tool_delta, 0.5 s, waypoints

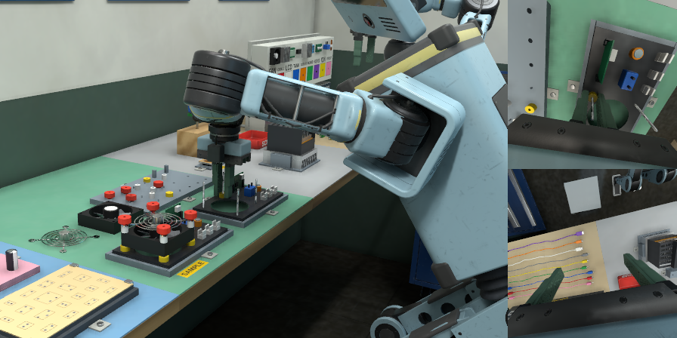R 336 197 1870, 0 100 0, -46 0 -89, 110. L -52 440 1311, 0 100 0, 88 0 -47, 16. Base. Camera 470, 1 28 96, 100 -4 0

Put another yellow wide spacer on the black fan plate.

R500500500 L500500492500500500510 B500500500
